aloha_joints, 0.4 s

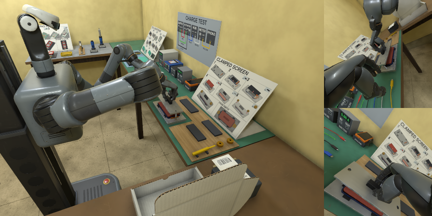R joints 105 44 -97 111 65 -68 96, 578 38 888, 0 -2 -100, 100 1 0, 9, tips 17 34 123, 25 60 124, 6 60 125, -13 42 57. L joints 18 30 17 129 70 -102 -21, 502 251 920, 18 -13 -97, -57 80 -21, 40, tips 17 -18 123, 26 -75 125, 6 -75 124, -13 -41 67. Torso joints 503. Base. Camera 228 -766 1398, 30 78 -55, 93 -36 0
[0.311, 0.532, 0.299, 2.257, 1.221, -1.774, -0.369, 0.42, 0.017, -0.018, 0.123, 0.026, -0.075, 0.125, 0.006, -0.075, 0.124, -0.013, -0.041, 0.067, 1.834, 0.776, -1.694, 1.942, 1.130, -1.192, 1.683, 0.10, 0.017, 0.034, 0.123, 0.025, 0.060, 0.124, 0.006, 0.060, 0.125, -0.013, 0.042, 0.057, 0.503, 0.000, 0.000, 0.000]

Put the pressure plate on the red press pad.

[0.310, 0.532, 0.299, 2.258, 1.221, -1.774, -0.368, 0.42, 0.017, -0.018, 0.123, 0.026, -0.075, 0.124, 0.006, -0.075, 0.124, -0.013, -0.041, 0.067, 1.831, 0.777, -1.698, 1.950, 1.114, -1.187, 1.682, 0.00, 0.022, 0.068, 0.105, 0.023, 0.041, 0.116, 0.006, 0.041, 0.115, -0.013, 0.041, 0.057, 0.503, 0.000, 0.000, 0.000]
